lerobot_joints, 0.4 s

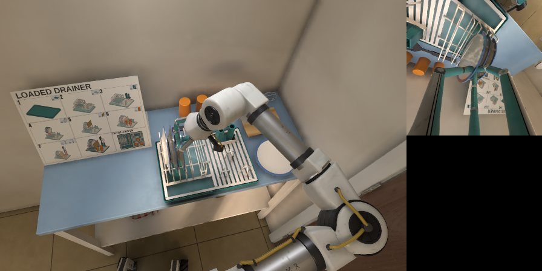R joints 115 66 -98 109 -71 72 114, 517 -167 207, 23 40 -89, -35 89 31, 0, tips 0 -7 198, 3 2 198, -3 2 199. Torso joints 306. Base. Camera 100 -231 899, 54 -2 -84, 4 -100 5
{"j1.pos": 114.8, "j2.pos": 66.2, "j3.pos": -97.9, "j4.pos": 109.2, "j5.pos": -70.7, "j6.pos": 71.6, "j7.pos": 114.3, "grip.pos": 0, "thumb_x.pos": 0.0, "thumb_y.pos": -7.3, "thumb_z.pos": 197.6, "index_x.pos": 3.3, "index_y.pos": 2.4, "index_z.pos": 198.3, "middle_x.pos": -3.2, "middle_y.pos": 2.1, "middle_z.pos": 198.8, "t1.pos": 306.3, "forward.pos": 0.0, "left.pos": 0.0, "turn_left.pos": 0.0}

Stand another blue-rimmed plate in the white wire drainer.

{"j1.pos": 113.2, "j2.pos": 66.8, "j3.pos": -98.4, "j4.pos": 110.1, "j5.pos": -71.9, "j6.pos": 69.8, "j7.pos": 114.2, "grip.pos": 31, "thumb_x.pos": 0.0, "thumb_y.pos": 22.0, "thumb_z.pos": 183.5, "index_x.pos": -32.9, "index_y.pos": -19.4, "index_z.pos": 174.3, "middle_x.pos": 34.5, "middle_y.pos": -20.0, "middle_z.pos": 173.9, "t1.pos": 306.3, "forward.pos": -0.2, "left.pos": 0.0, "turn_left.pos": 0.0}
